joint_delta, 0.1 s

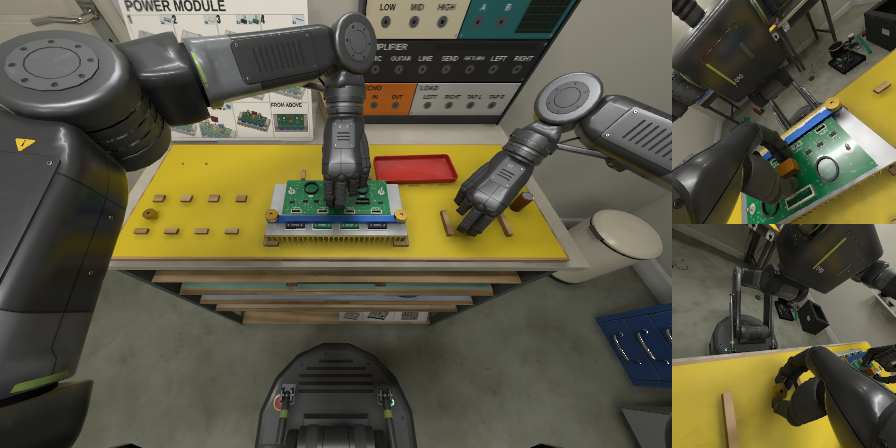R joints 104 61 -90 97 127 -96 -97, 426 -277 28, 1 0 -100, -70 71 0, 16, tips 15 31 124, 24 63 125, 6 62 125, -9 40 59, -21 39 54. L joints 115 6 -101 66 138 -105 -119, 465 -1 76, 1 -1 -100, 100 -1 1, 28, tips 15 -25 125, 24 -68 126, 7 -68 126, -10 -41 65, -22 -40 58. Torso joints 150. Base. Head 0 45. Camera 180 -2 411, 54 0 -84, 0 -100 0

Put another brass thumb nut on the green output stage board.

R500500500500500500500485t501514496i499493498m500494498r500501498l500501499 L503500503498502496502501t500500500i500500500m500500500r500501500l500500500 B500500500
